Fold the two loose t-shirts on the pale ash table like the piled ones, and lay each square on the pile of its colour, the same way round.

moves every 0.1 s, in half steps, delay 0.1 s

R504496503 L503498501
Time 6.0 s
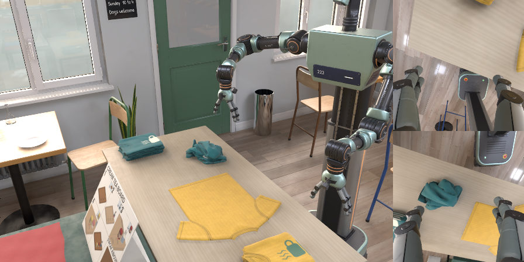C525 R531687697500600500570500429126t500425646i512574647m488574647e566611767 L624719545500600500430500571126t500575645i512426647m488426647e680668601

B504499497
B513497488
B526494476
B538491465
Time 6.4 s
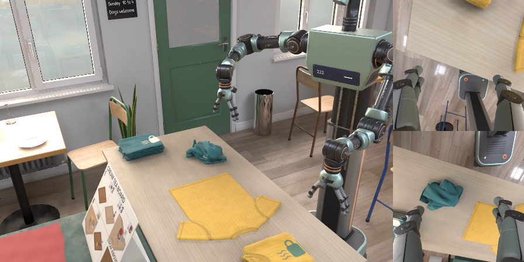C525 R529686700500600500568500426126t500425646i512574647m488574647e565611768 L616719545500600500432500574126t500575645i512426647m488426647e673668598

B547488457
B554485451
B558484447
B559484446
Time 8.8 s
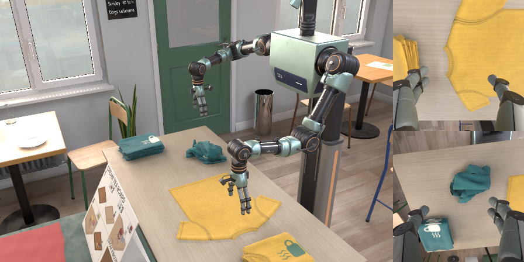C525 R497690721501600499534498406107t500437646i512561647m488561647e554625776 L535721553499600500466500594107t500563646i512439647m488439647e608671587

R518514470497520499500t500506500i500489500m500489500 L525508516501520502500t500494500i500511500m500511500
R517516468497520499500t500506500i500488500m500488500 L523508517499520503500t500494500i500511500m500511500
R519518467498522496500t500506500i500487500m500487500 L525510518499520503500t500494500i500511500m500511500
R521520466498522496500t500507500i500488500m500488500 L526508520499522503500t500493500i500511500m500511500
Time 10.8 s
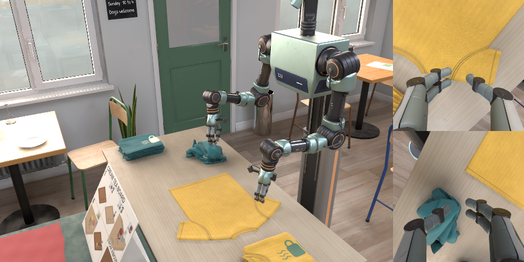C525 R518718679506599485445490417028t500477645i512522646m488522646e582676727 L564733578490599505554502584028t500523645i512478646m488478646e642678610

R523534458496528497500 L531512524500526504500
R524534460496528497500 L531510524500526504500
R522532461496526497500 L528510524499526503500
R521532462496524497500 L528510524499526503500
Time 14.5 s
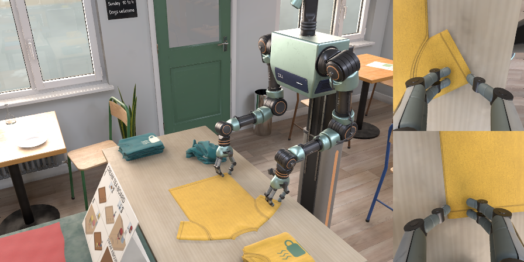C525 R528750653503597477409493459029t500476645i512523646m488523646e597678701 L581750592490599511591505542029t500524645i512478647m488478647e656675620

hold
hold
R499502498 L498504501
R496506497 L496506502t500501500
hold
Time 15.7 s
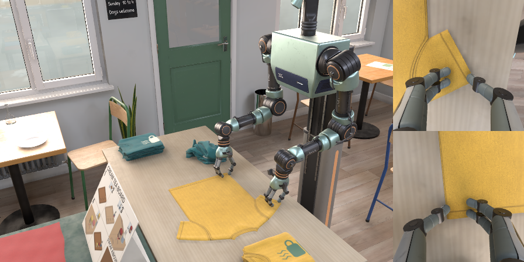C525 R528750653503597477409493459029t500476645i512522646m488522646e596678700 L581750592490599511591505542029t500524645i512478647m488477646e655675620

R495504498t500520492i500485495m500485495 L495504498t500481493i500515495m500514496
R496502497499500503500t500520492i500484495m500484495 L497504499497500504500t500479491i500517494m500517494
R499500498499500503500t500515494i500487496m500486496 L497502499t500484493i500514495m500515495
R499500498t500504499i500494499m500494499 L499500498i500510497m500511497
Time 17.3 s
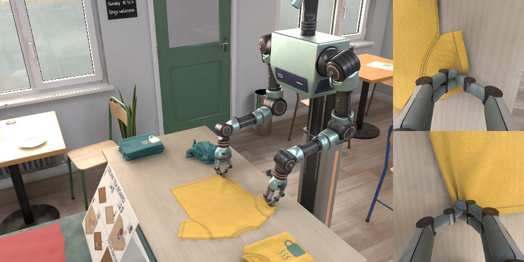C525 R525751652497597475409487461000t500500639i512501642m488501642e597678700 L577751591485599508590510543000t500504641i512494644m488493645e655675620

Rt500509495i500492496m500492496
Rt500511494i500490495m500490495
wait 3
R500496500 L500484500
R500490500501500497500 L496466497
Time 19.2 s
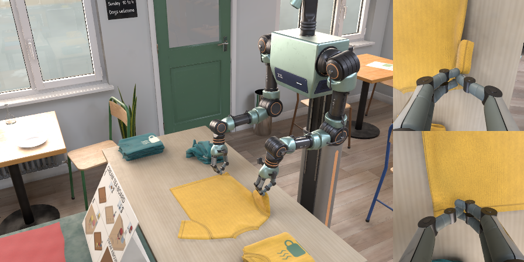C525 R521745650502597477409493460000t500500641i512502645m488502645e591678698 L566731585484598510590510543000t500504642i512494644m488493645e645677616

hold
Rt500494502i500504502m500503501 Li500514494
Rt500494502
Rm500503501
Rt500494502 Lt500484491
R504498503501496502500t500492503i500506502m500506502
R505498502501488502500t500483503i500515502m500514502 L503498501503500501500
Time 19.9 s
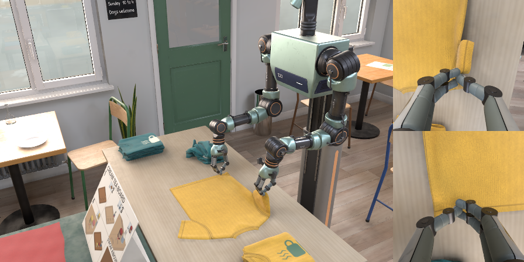C525 R521745650503597477409493460000t500498641i512503645m488503645e591678698 L566731585484598510590510543000t500505642i512495645m488493645e645677616

R508498503499478503500t500476503i500521502m500517501 L502498499506500503500i500514493
R509498504500472504500t500479502i500521501m500520501 L502498499506500503500m500516493
R512498505500468504500t500487501i500514500 L502498499506500503500
R514498504500466504500i500506499m500509500 L503498501509500504500
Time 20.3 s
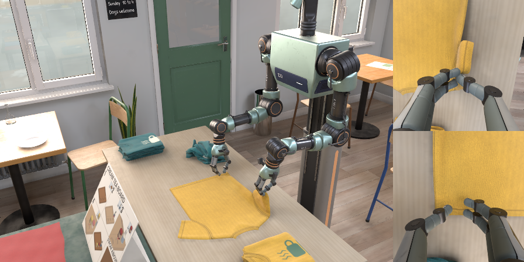C525 R523745651504597478417491445032t500474645i512524648m488522647e592678698 L566731585483597514589510544000t500505642i512495645m488493645e647678612

R512496505500464504500t500499500m500503499 L503498501509500504500
R513496507501462506500 L502500499509500504500
R513498507501462506500 L502500499509500504500
R514498506501464506500t500501500 L502498499510500506500
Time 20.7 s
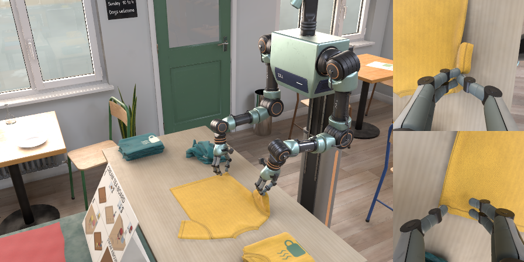C525 R525745652506598479434488426039t500471645i512527647m488527647e593678698 L566732585480596520589509544000t500505642i512495645m488493645e649678607

R514498504500464504500i500499500 L502498499507500505500
R514498504500466504500m500499500 L503498501507500505500
R512498505502470504500 L503498501506500503500
R509498504502476504500 L501500502506500503500
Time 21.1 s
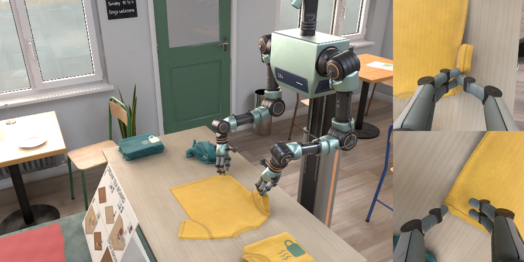C525 R528745653508598482456487411037t500472645i512527647m488527647e595678697 L566731585477594526589510545000t500505642i512495645m488493645e652678603

R505498502499484503500 Lt500483491
R503498501498492501500
R501498502500498500500 Lm500516492
hold
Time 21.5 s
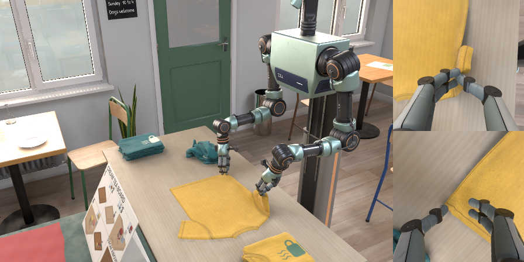C525 R529745653508598482465486407037t500472645i512526647m488526647e595678697 L566732585476593528589510545000t500504642i512495645m488493646e652678602

L503498501
R501498502 L501498502i500515493
R499498507 L499498507 B500503500
R496498514 L496498514 B500506500
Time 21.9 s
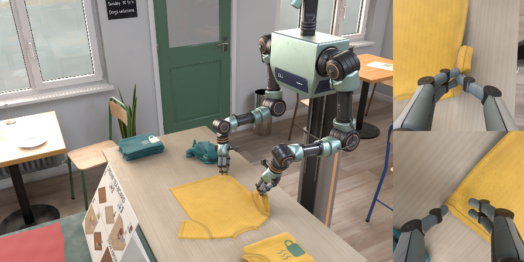C525 R529745653508598483465487407037t500472645i512526647m488526647e595678697 L565731585476593528589510545000t500504643i512495645m488493646e652678602

R493500517 L495498516t500483490i500515492m500517492 B500509500
R492498520 L494498519 B500512500
R490498523 L490498523 B500514500
R491498525 L489500526 B500515500
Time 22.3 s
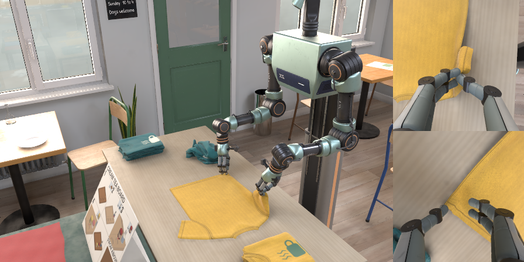C525 R529745653508598483465487407037t500472645i512526647m488526647e595678697 L566731585476593528589510545000t500504643i512496645m488493646e652678603

R489498526 L489500526 B501515500
R490498528 L490498528 B501514500
R490500523 L492498523 B500513500
R492500523 L492498520 B500511500
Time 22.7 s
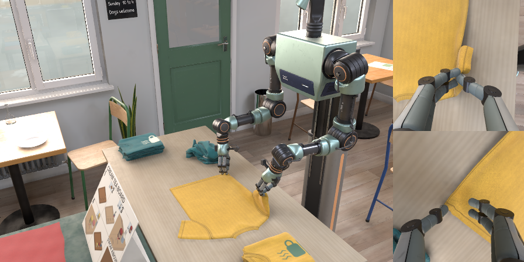C525 R528745653508598483465487407037t500472645i512526647m488526647e595679697 L565732585476593528589510545000t500504643i512496645m488493646e651677605

R496498518 L496498518 B500509500
R499498512 L498498513 B500506500
R498498505
hold
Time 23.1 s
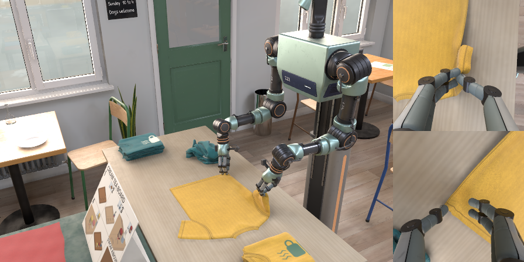C525 R529745653508598483465487407037t500472645i512526647m488526647e595679697 L566731584476593528589510545000t500504643i512496645m488493646e651677605

hold
hold
L501498502
hold
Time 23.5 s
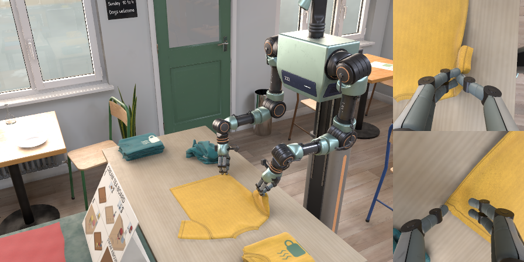C525 R529745653508598483465487407037t500472645i512526647m488526647e595679697 L566731585476593528589510545000t500504643i512496645m488493646e650677605

hold
hold
R502504499505500504500
R501512497510500506500
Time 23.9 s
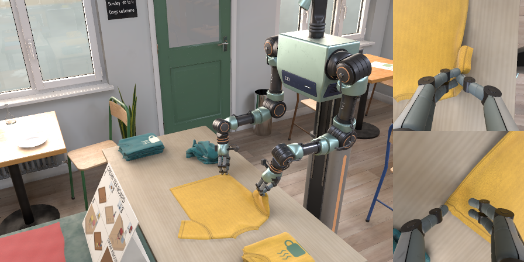C525 R529745653507598484465487407037t500472645i512526647m488526647e596679696 L566731585476593528589510545000t500504643i512496645m488493646e650677605

R503516496515500508500
R500516496516500509500
R501516497516500509500
R501516497514500509500
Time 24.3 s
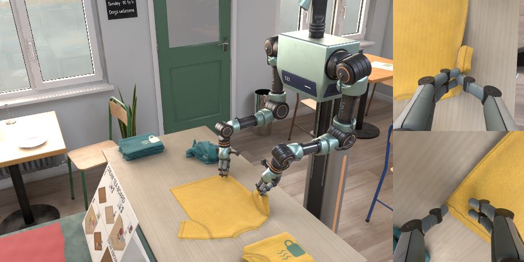C525 R528749652502600495465496406037t500472645i512526647m488526647e598678690 L566731585476593528589510545000t500504643i512496645m488493646e650677605

R502512499507500505500
R501508502
hold
Rt500503500i500498500m500498500
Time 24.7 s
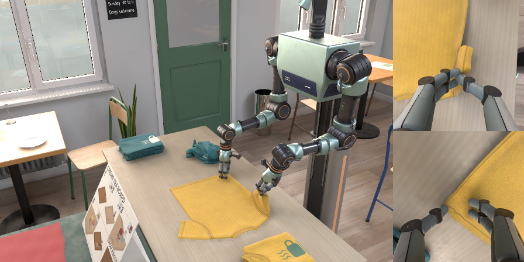C525 R528751652499600498465498406037t500472645i512526647m488526646e599678688 L566731585476593528589510545000t500504643i512496645m488493646e650677605

R502504499t500505499i500495499m500495499
R501504497t500512497i500490498m500490498
Rt500520493i500484495m500484495
R502502499t500521492i500483495m500483495
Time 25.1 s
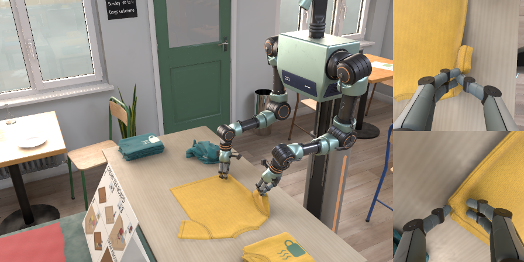C525 R528751651499600498465498406017t500483642i512518645m488517645e599678687 L566731585476593528589510545000t500504643i512496645m488493646e650677605

R502500499t500514495i500487496m500487496
R501498497t500505499i500493499m500494499
R501498497t500500502i500497501m500497501
R500498496t500499502i500499501m500498501
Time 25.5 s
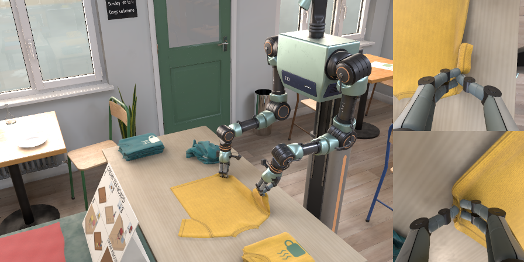C525 R528751651499600498465498406001t500491640i512510643m488510643e598678686 L566731585476593528589510545000t500504643i512496645m488493646e650677605

R500500496t500499502m500499501
R500500496i500500501
Rt500499501
R501500497t500500501i500500501
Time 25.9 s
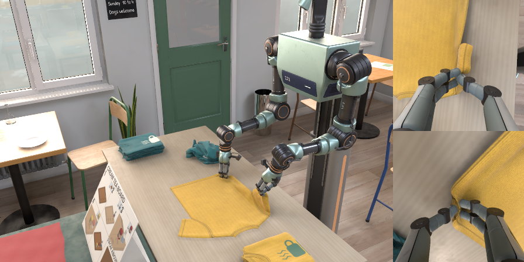C525 R528751650499600498465498406002t500490642i512509644m488509644e598678686 L566731585476593528589510545000t500504643i512496645m488493646e650677605

R500500496t500504499i500497500m500497500
R500500496t500506498i500496499m500496499
R500500496t500511495i500493497m500492497
R500500496t500513494i500491496m500491496
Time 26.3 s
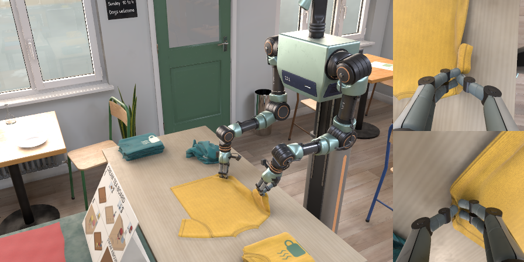C525 R527751649500600498465498406000t500491643i512507644m488507644e598678685 L566731585476593528589510545000t500504643i512496645m488493646e650677605

R500500496t500515493i500489496m500489496
Rt500516492i500488495m500488495
R501500497t500517491i500487494m500487494
R500502496i500487494m500486494
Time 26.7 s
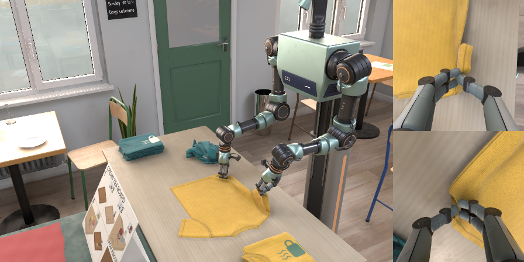C525 R527751648499600498465498406000t500492643i512506644m488507644e597678684 L566731585476593528589510545000t500504643i512496645m488493646e650677605

R499502494t500517491
R499502494
R500504496t500518491i500487494
R500504496
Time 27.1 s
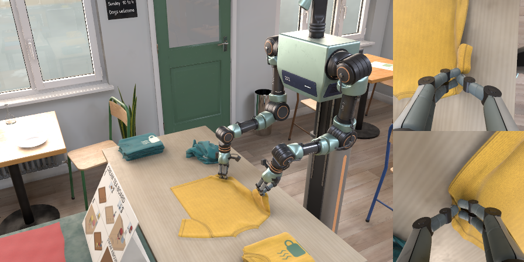C525 R527751647499600498465498406000t500492643i512506644m488506644e597677683 L566731585476593528589510545000t500504643i512496645m488493646e650677605

hold
R501504497t500518490
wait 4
R500500500500502500500
R498496501499504498500
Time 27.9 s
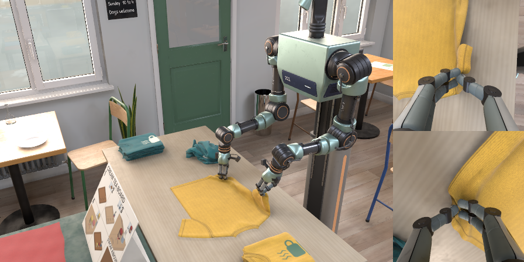C525 R526751647499600498465498406000t500492643i512506644m488506645e596677683 L566731585476593528589510545000t500504643i512496645m488493646e650677605

R496490502496504497500
R496484502496504497500i500487494
R497480504496506497500i500487494m500486493
R496480505497506499500i500487494
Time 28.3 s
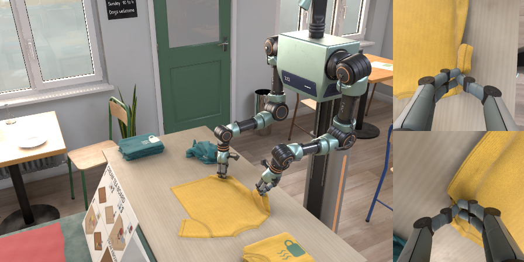C525 R526749647501600496462497408000t500493643i512505644m488506645e595678684 L566731585476593528589510545000t500504643i512496645m488493646e650677605

R496482505497506499500
R496484502496506497500
R496484502
R496486502499504498500
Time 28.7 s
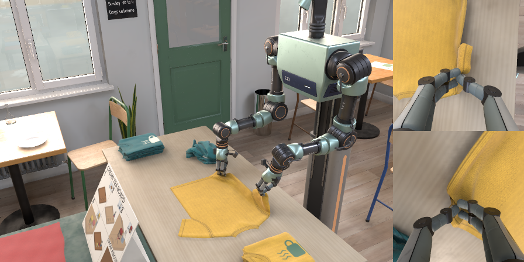C525 R524745647502600494458496409000t500493643i512505644m488506644e594678686 L566731585476593528589510545000t500504643i512496645m488493646e650677605

hold
R501496502t500517491
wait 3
Rt500517490
hold
L500498500
R500498500499502498500 L494494497
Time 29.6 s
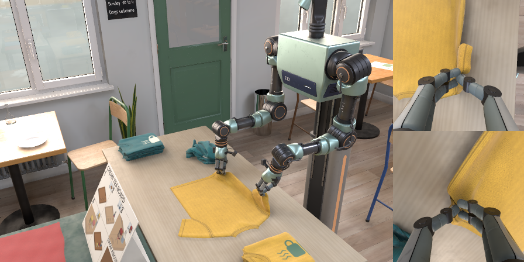C525 R524744648503600494457496410000t500493643i512505644m488506645e594678686 L566731585476593528589510545000t500504643i512496645m488493646e650677605

R497496499499506498500 L485492492
R493494499499508498500 L478488489499500503500
R490494498500510496500 L474488489
R490494498500510496500 L471486488
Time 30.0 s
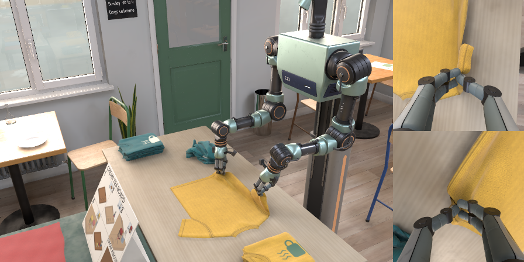C525 R523744647504600493453496412000t500493643i512505644m488506645e591678686 L562730583475593527589511545000t500504643i512496645m488493646e647677603

R490494498500510496500 L468486487499498503500
R490496498500510496500 L467488484
R489496497500512496500 L467490484499500503500
R489496497502514495500 L461492482498500501500
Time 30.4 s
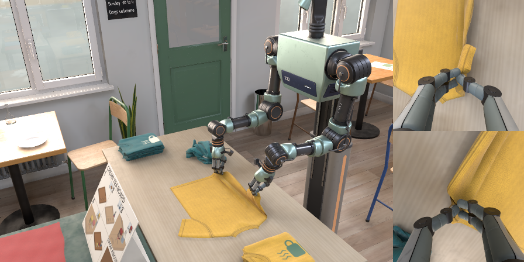C525 R521743647507600493448498415000t500493643i512505644m488506645e588678686 L556728581474593527588512546000t500504643i512496645m488493646e642678601

R487496498502514495500 L459496483
R485496497503512494500 L458500481496500497500
R487498498503512494500 L458504481494500497500
R486500496505514493500 L456510480494500497500
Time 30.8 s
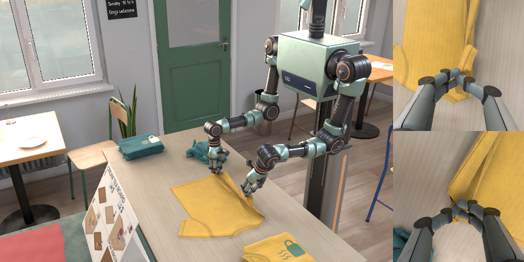C525 R518743646511599494439502421000t500493643i512505644m488506644e582677684 L546727576475593525588512545000t500504643i512496645m488493646e631677596

R486502496505514493500 L457514482495500496500
R486502496505514493500 L459518483495502496500
R486504496505514493500 L461522482495502496500
R489504497505512493500i500487494 L467524484495500496500
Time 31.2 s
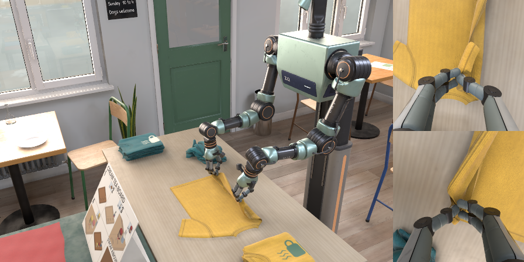C525 R515744645516599496431508428000t500493643i512505644m488506644e575675682 L537731572478595522589511544000t500504643i512496645m488493646e622675591

R490504498503512494500 L469526485495500496500
R490506498503512494500 L471528488495500496500
R492508497504510495500 L475530491493500495500
R492506497504508495500 L477530492493500495500
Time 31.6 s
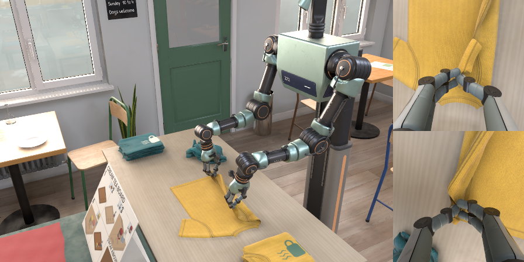C525 R512745645520598498426514434000t500493643i512505644m488506644e570673681 L530737569482596519590508544000t500504643i512496645m488493646e614672588

R494506497504508495500 L480530492494502494500
R493506499504508495500 L485526492495502496500
R495506498504508495500 L487524493495500496500
R496504500504508495500 L487522493495500496500
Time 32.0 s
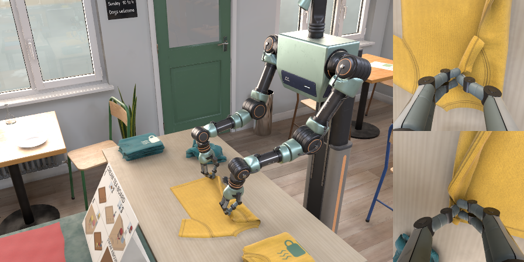C525 R511747644524597500423519439000t500493643i512505644m488506644e566671679 L526744567486598516590506543000t500504643i512496645m488493646e607669585

R497502499503506496500 L488518495
R500502500 L495510498
hold
hold
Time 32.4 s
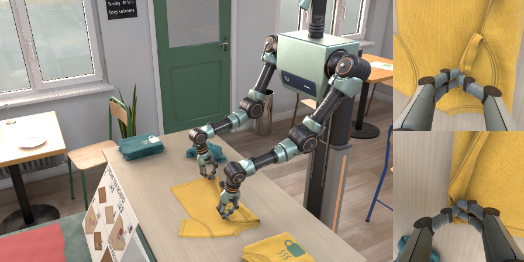C525 R510748644526596501421522442000t500493643i512505644m488506644e563670678 L524748566488598514590505542000t500504643i512496645m488493646e604667583

hold
hold
L502498499499500498500
L503498501
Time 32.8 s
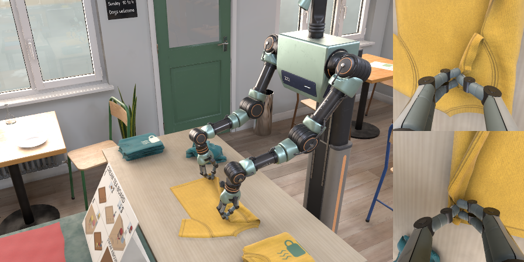C525 R510748644526597501421522442000t500493643i512505644m488506644e564670678 L524747566488598514590505543000t500504643i512496645m488493646e603667583

R504498503 L506498503
R506496506 L512496505
R510496511 L517494507
R510496511 L517494507
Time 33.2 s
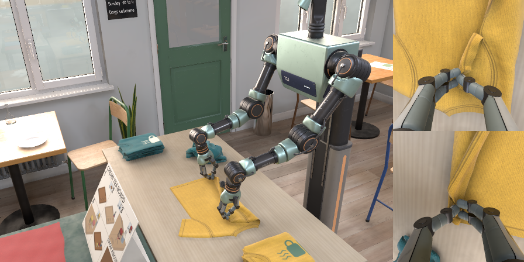C525 R510748644526597501421521442000t500493643i512505644m488506644e565671679 L525747567488598514590505543000t500504643i512496645m488493646e605668585

R510498511 L517496507
R506496508 L514496506
R506498506
hold
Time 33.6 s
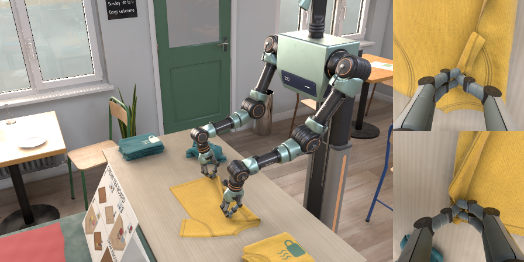C525 R512748646526597501421521442000t500493643i512505644m488506644e566672680 L528747568488598514590505543000t500504643i512496645m488493646e608669586

hold
hold
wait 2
R499496498t500515492i500490495m500488495 L500498500t500485492i500512494m500514493
R496496497t500503498i500500499m500499499 L497498499t500498498i500501498m500503497
